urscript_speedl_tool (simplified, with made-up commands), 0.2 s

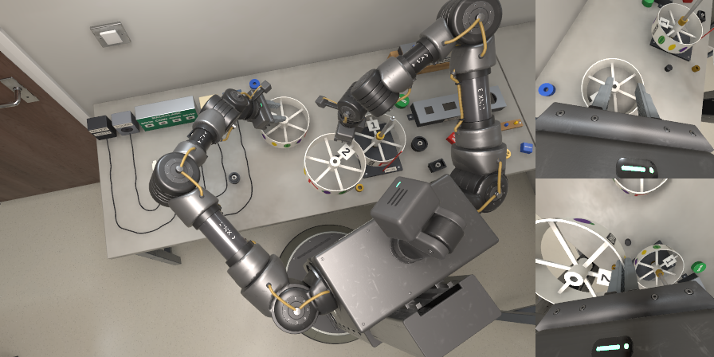R 212 1047 440, 0 100 0, 27 0 96, 2. L 31 1111 546, 66 71 26, 36 0 -93, 39. Base. Camera 1269, 0 96 28, 100 0 0

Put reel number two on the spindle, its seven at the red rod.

right: speedl(in_tool([-0.071, 0.098, -0.162, 0.00, 0.01, -0.96]), a=5)
right: rq_move(255)
left: speedl(in_tool([0.000, 0.000, 0.000, 0.00, 0.00, 0.00]), a=5)
left: rq_move(164)
set_base([0.000, 0.000, 0.00])
